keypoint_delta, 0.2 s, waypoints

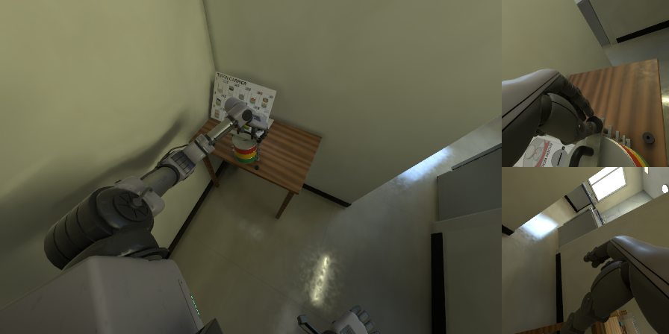R 318 727 -171, 44 88 -19, 78 -27 56, 96, tips 15 -12 123, 26 105 124, 5 106 125, -16 106 122, -40 102 103. L 43 670 559, 1 100 0, -98 1 -17, 8, tips 15 -35 124, 21 -58 125, 5 -59 126, -11 -40 66, -27 -38 59. Base. Head 55 60. Camera 883, 0 87 50, 100 0 0

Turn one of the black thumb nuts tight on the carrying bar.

R500500499t500500500 L497501497499502486515498528t500509500i501490500m500492500r500500500l500500500 B500500500
